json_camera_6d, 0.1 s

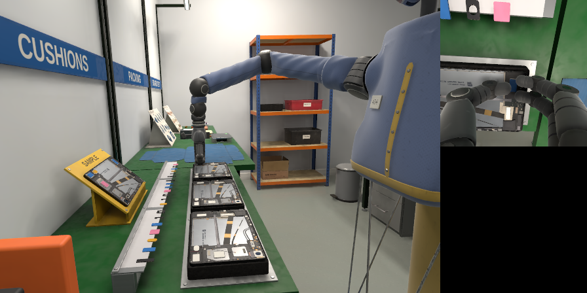R -96 83 1341, 2 98 19, -8 -19 98, 7, tips 0 -16 159, 15 13 160, -15 13 160. Base. Camera 1163, -3 -98 -18
{"arm": {"position": [-0.096, 0.083, 1.341], "rotation": [-0.997, 0.035, -0.070, -0.075, -0.185, 0.980], "gripper": 0.007, "thumb": [0.000, -0.016, 0.159], "index": [0.015, 0.013, 0.160], "middle": [-0.015, 0.013, 0.160]}, "base": [0.000, 0.000, 0.000]}

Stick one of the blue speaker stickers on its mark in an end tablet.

{"arm": {"position": [-0.096, 0.085, 1.341], "rotation": [-0.997, 0.036, -0.070, -0.075, -0.185, 0.980], "gripper": 0.005, "thumb": [0.000, -0.015, 0.158], "index": [0.015, 0.012, 0.160], "middle": [-0.015, 0.013, 0.160]}, "base": [0.000, 0.000, 0.000]}
